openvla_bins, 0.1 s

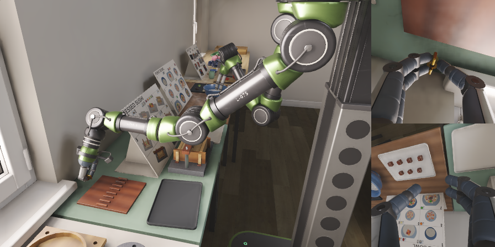R 192 -207 1478, -17 77 61, -38 52 -76, 39, tips 0 -29 145, 12 28 146, -12 28 146. L -372 196 1007, -27 77 58, -16 55 -82, 8, tips 0 14 145, 12 -11 146, -12 -12 147. Base. Camera 1428, 0 -91 -41

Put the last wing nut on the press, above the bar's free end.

128 128 128 128 128 128 80 128 128 128 128 128 128 128 128 128 138 124 120 128 131 129 0 128 128 128 128 128 128 128 128 128 128 128 128
